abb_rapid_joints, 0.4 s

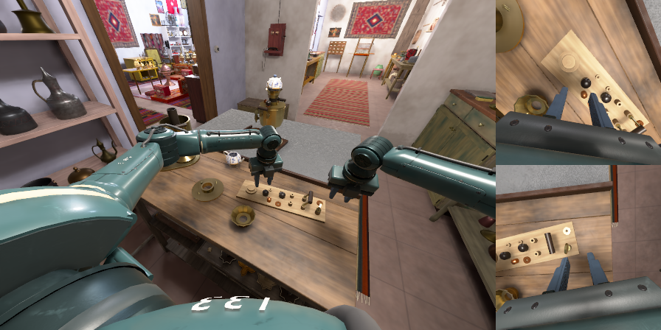R joints 89 17 -96 80 78 -75 -124, 560 -37 144, 25 4 -97, 15 -99 0, 33. L joints 78 38 -86 84 75 -85 -91, 540 222 98, 8 7 -99, 68 -73 0, 40. Torso joints 401. Base. Head 30 38. Camera 104 43 551, 68 39 -62, 49 -87 0
T_ROB_R: MoveAbsJ [88.8,17.1,-95.8,79.6,77.6,-75.2,-124.0], vmax, fine, tool0;
T_ROB_R: g_MoveTo 33.4;
T_ROB_L: MoveAbsJ [77.9,38.4,-86.2,83.6,75.0,-85.1,-91.3], vmax, fine, tool0;
T_ROB_L: g_MoveTo 39.8;
Set_torso [400.5];
Set_base [0.0,0.0,0.0];
Set_head [29.6,38.1];

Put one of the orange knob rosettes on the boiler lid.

T_ROB_L: MoveAbsJ [75.0,29.0,-85.8,76.4,77.6,-84.0,-92.8], vmax, fine, tool0;
Set_base [-0.1,-0.1,0.0];
